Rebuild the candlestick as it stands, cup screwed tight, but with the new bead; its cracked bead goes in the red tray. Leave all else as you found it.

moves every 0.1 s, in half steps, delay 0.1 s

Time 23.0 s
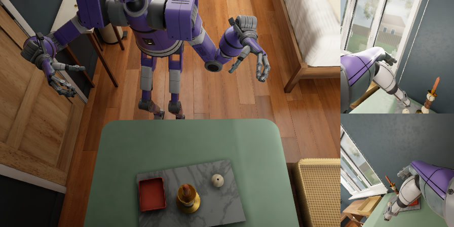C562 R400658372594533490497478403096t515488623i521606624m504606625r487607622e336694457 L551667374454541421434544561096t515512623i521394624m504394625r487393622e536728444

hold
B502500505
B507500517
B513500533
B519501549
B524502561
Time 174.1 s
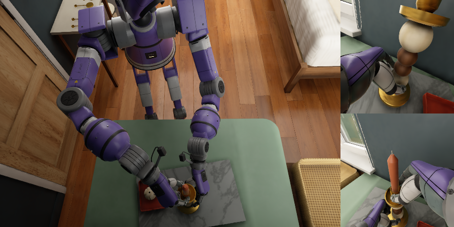C562 R494700279556582508514500401011t515529624i515567625m506544570r490540562e403657344 L496743279445570454436501577029t516483624i516424625m506455563r490457555e528716393

R500504506502574501500i502485496m500500497r500500497e515508498
R502502507500588500500
R504500507500598500500t501513496m500500497r500501497
R507502506500610500500
R507502504499606502500t501514496m500500497r500501498
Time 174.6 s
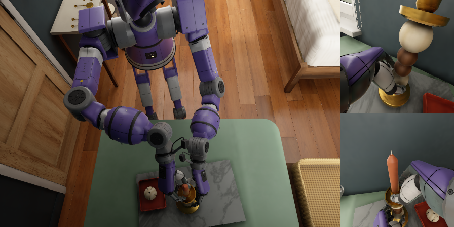C562 R495700279543582462433501426012t514528624i516566625m506544565r490541557e417658344 L496743279446570454436501577029t516483624i516424625m506455563r490457555e528716393

R507500504499592502500
R507500504499580502500
R505502504499562502500t502508498i501493498m500501500r500501500
R501502502499532502500t501501500i500499500m500500501r500500501
R498502499500496500500t500499500i500501500
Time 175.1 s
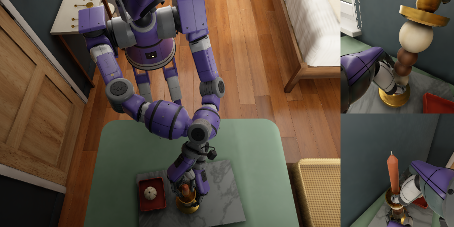C562 R495699279519582445406500467014t514527624i515567626m506544564r490542557e446659352 L496743279445570454436501577029t516483624i516424626m506455563r490457555e528716393

R495502494502458501500t500498500i500501500r500499500
R492502493502434501500t500498500i500502500
R492502493502418501500t500498500i500502500
R492502493500400500500t500497500i500503500
R494502492502392499500
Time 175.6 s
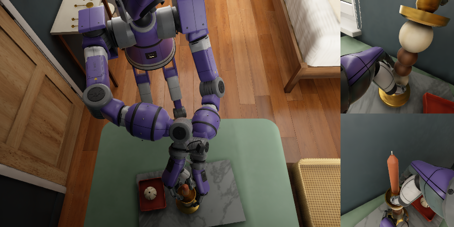C562 R494700279548582469447499415019t514523625i515570626m506544564r490541557e419657344 L496743279445570454436501577029t516483624i516424625m506455563r490457555e528716393

R494500492502398499500m500500503r500500503
R498500493501410498500t502502500i500499500m500500509r500499508
R500500492501418498500t502507500i500494500m500500509r500499509e460498503
R501498490501428498500t501506500e484498504
R501494490499438498500t500505500i500499500r500500502
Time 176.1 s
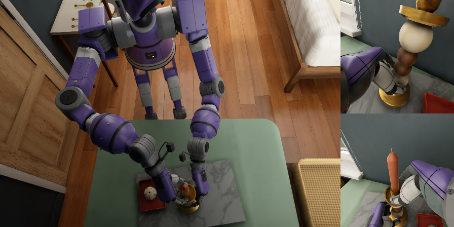C562 R494700279556583507511501401014t515527625i515568626m506543573r490540566e404658344 L496743279446570454436501577029t516483624i516424626m506455563r490457555e528716393

R503496490499440498500t500502500
R502500494499456498500t500505498i500492498r500500499
Rt501510497i501487497m500500497r500500497
R498500499500514500500t501515496i502483496
R499500504500540500500m500500497r500500497
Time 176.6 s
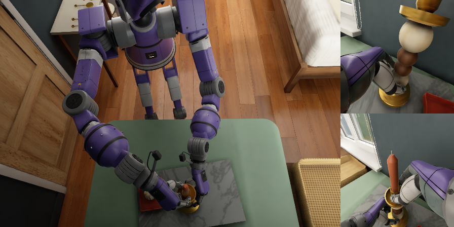C562 R494700278553582520535500406012t515528624i515566626m506544572r490540564e407662344 L496743279445570454436501577029t516483624i516424625m506455563r490457555e528716393

R498502506500554500500i502485496m500500497r500500497e472466502
R498504508500558500500m500500497r500500497e488486499
R500504508502570501500m500500497r500500497e509504498
R502502507502584501500e534504497
R504502507500596500500t501513496m500500497r500501497
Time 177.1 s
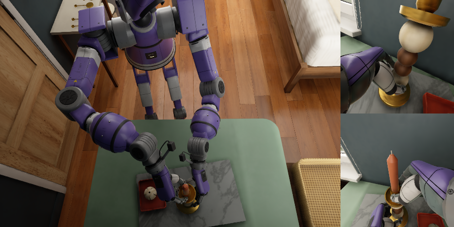C562 R494700279556582489479501402011t515529624i515566626m506544567r490540559e406658344 L496743279445570454436501577029t516483624i516424625m506455563r490457555e528716393

R506502508498608501500
R507500506499610502500m500500497r500501498
R508500507499598502500
R507502504500582500500t503515496m500501498r500501499
R505502504500568500500t503511497i502490497m500501499 Lt499474493
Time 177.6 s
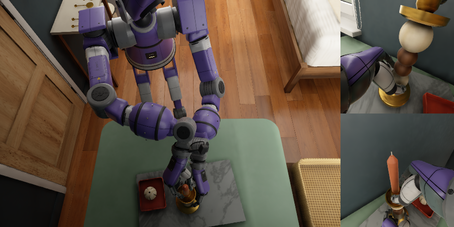C562 R495700279526581448410500456012t513527624i515565626m506544563r490542556e436658348 L496743279446570454436501577029t516483624i516424626m506455563r490457555e528717393

R503502503501542502500t501503499i501497499m500500501
R500502500501508502500t500499500i500501500r500499501
R497502497502470501500t500498500
R493502496500440500500t500498500i499501500
R491502495500422500500t500498500i500502500
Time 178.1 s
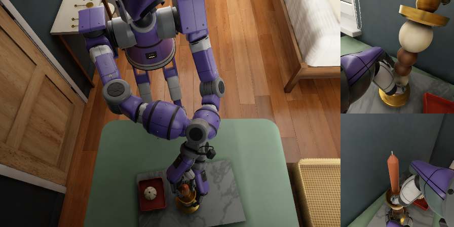C562 R495700279532582452418499443016t514524624i515568626m506544564r490541557e435658347 L496743279446570454436501577029t516483624i516424625m506455563r490457555e528717393

R492502493502404501500t500496500i500505500m500500502r500500502
R494502492502392501500t501497500i500504500m500501504r500499505
R494502492502394499500t501499500m500500506r500499506
R496502493502406499500i500500499m500500506r500500505
R498500491501418498500t501505500i500493499m500499506r500500504e453498503
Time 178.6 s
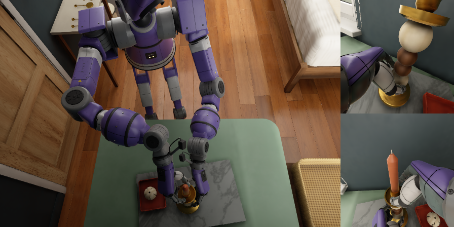C562 R494700279555583490481500402021t514522624i515572625m507544570r490540563e406658344 L496743279446570454436501577029t516483624i516424626m506455563r490457555e528717393

R500498492501426498500i500494500r500500503e479496502
R501496490499434498500
R503498490501438498500t500503500i500502500
R502500492501450498500t500503500
Rt500499500i500497499
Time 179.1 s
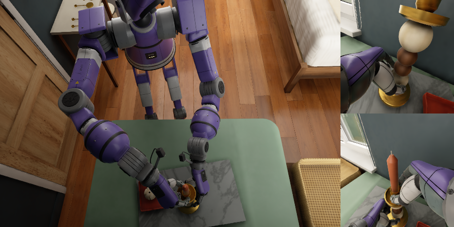C562 R494700278553582521536501407014t515527624i515570625m507543574r490540566e407662344 L496743279446570454436501577029t516483624i516424625m506455563r490457555e528717393

R500500500498504499500t500505499i501490499m500500499r500500499
R499500502498532499500t501511497i502486497m500500497r500500497
R498502506500550500500t501514496i502485496m500500497
R498502508500558500500m500500497r500500497e480476503
R500504508502566501500t502513497i502485496m500500497r500500497e500502500 Lt500474494
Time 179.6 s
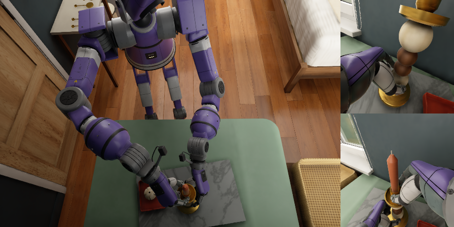C562 R494700279557582506511500401011t515529624i515566625m507543571r490540563e403657344 L496743279446570454436501577029t516483624i516424625m506455563r490457555e528716393

R502504509502580501500m500500497r500500497e528508498
R504502509500592500500m500500497r500500497
R506500508498604499500
R508502507499612502500m500500497r500501497
R508500507499600502500
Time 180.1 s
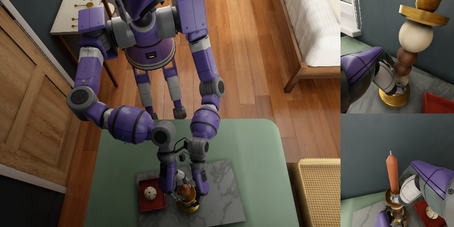C562 R495700279540582459428500430012t514527624i515565625m507543566r490541558e420658344 L496743279446570454436501577029t516483624i516424626m506455563r490457555e528716393

R509500505499586502500m500500497r500501498
R508502502499576502500
R505502504501552502500t504514496m500501498r500501499
R501502502502524501500
hold
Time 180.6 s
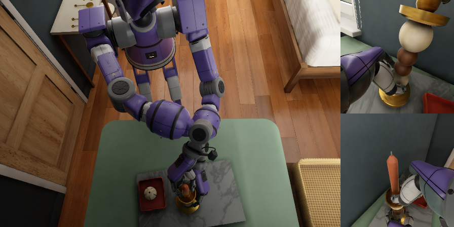C562 R495700279519582446405500468012t514528624i515565625m507544563r490542556e446659352 L496743279446570454436501577029t516483624i516424626m506455563r490457555e528716393

R498502499500502500500
hold
Rt503512497i502488497r500501500
Rt501505499i501495499
R501500498500496500500t500499500i500501500r500499500
R499500496500474500500t500499500r500499500
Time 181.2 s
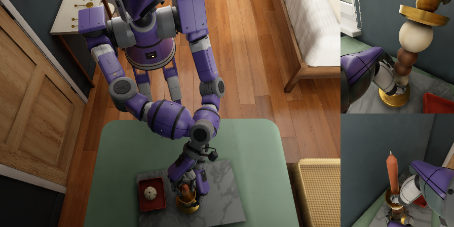C562 R495700279519582445405500467014t515526624i515566626m507544563r490543556e446659352 L496743279446570454436501577029t516483624i516424626m506455563r490457555e528716393

R495502494502446501500t500498500i500501500
R492502493502428501500t500498500i500501500
R492502493502410501500t500496500i500503500
R492500491500394500500
R492502491502394499500t500499500i500503500m500499503r500499503
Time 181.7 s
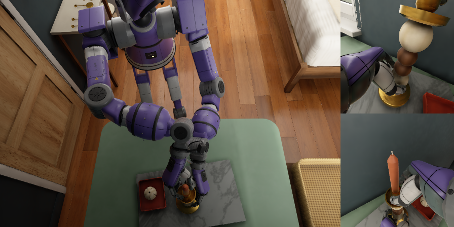C562 R495700279544582464438499422019t515523624i515569626m507544563r490542556e416657344 L496743279445570454436501577029t516483624i516424626m506455563r490457555e528716393

R496502493502406499500m500499507r500499505
R498500491501412498500t500503500i500495499m499499511r500499509e443500502
R499498489501424498500t500505500i500493499m499500508r500499507e472496502
R500496487501434498500i500494500
R503496490499440498500t500504500i500501500
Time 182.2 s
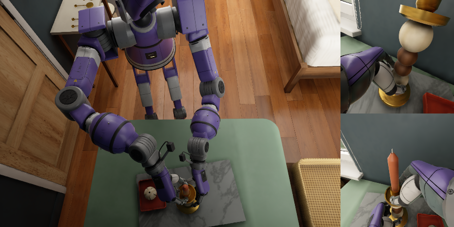C562 R494700279556583506510501400015t515526624i515568625m506543573r490540565e404658344 L496743279446570454436501577029t516483624i516424626m506455563r490457555e528716393

R504498493499446498500t500504500i500501500
R501500496499468498500t501503499i501493498
R501502498500492500500t501510497i502485497m500500498r500500498
R498502499500524500500t502517494i503480494m500500497r500500497
R499502504500546500500t502519494i503480493m500500497r500500497
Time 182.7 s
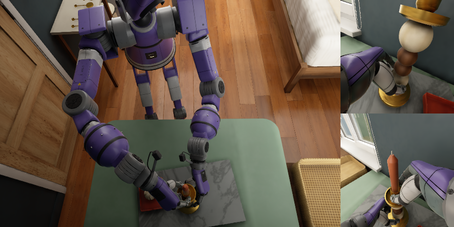C562 R494700278553582521537500407012t515528624i515566625m506543573r490540565e406661344 L496743279446570454436501577029t516483624i516424626m506455563r490457555e528716393

R498502508500556500500i503481494m500500497r500500497e474468503
R500502508502562501500m500500497r500500497e494494500
R500502508502576501500t502518495m500500497r500500497e515506498
R502502509500590500500i502480493m500500497r500501497
R506500508498600501500
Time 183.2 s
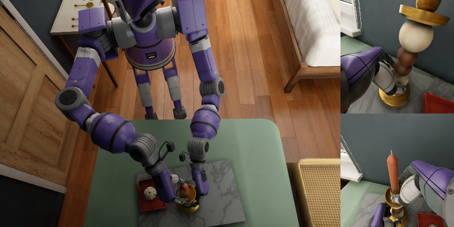C562 R494700279555582485472501404011t515529624i517566626m506543567r490540559e407658344 L496743279446570454436501577029t516483624i516424626m506455563r490457555e528717393

R507502506499608502500m500500497r500501498
R508500507500604500500
R507500504499592502500
R508502502499578502500t504519494i502481494m500501498r500501499
R505502504499560502500t502510498i501490498m500501499
